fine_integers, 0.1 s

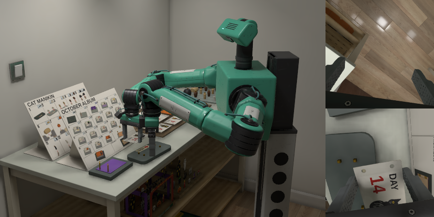R 552 -71 83, 0 0 -100, 85 -52 0, 73. L 457 407 252, 0 0 -100, 0 100 0, 110. Base. Camera 453 1839 876, -2 -95 -32, -100 2 0
55222,-7139,8350,27381,15372,-3,7321,45741,40695,25150,2,-31397,15,11000,0,0,0

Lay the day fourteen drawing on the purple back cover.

57791,-2444,8357,27371,15382,131,6932,45740,40701,25145,2,-31402,14,11000,7,-1,-1
